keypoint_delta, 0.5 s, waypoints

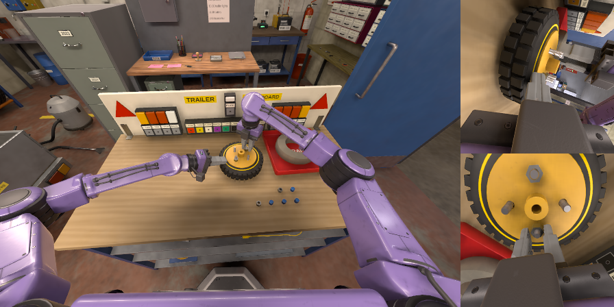R 77 491 484, 0 100 0, -85 0 53, 22. L -31 503 414, 85 36 39, 33 -93 15, 0. Base. Head -1 48. Camera 569, 0 74 67, 100 0 0

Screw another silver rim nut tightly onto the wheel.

R491501500495501551503500451 L501504501500500499497508497 B500500500
